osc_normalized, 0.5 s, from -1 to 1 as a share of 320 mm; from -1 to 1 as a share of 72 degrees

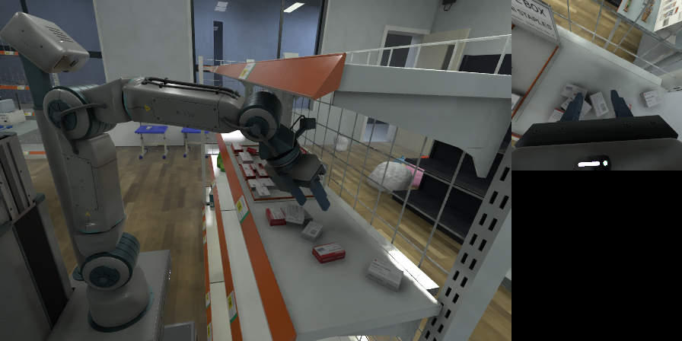R 525 -137 1025, 58 4 -81, 44 -86 27, 52. Base. Camera 290 -560 1280, 22 90 -38, 98 -22 5

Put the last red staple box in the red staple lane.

[0.008, -0.239, -0.066, 0.143, 0.169, -0.241, 0.06, 0.000, 0.000, 0.000]
